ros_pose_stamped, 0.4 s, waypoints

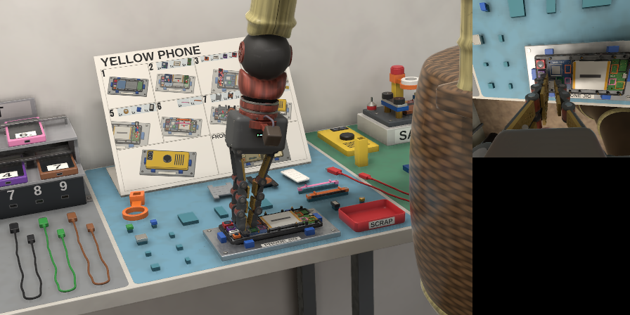R 444 236 854, 5 17 -98, -20 -96 -18, 10. Base. Camera -623 825 1386, 83 -45 -33, -50 -87 -7
pose: {position: {x: 0.4444, y: 0.2357, z: 0.8541}, orientation: {x: -0.991, y: 0.103, z: -0.018, w: 0.087}}
gripper: {position: 0.0104}
base: {forward: 0.0000, left: 0.0000, turn_left: 0.000}

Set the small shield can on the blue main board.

pose: {position: {x: 0.4456, y: 0.2357, z: 0.8506}, orientation: {x: -0.991, y: 0.099, z: -0.013, w: 0.085}}
gripper: {position: 0.0082}
base: {forward: 0.0001, left: 0.0000, turn_left: 0.000}
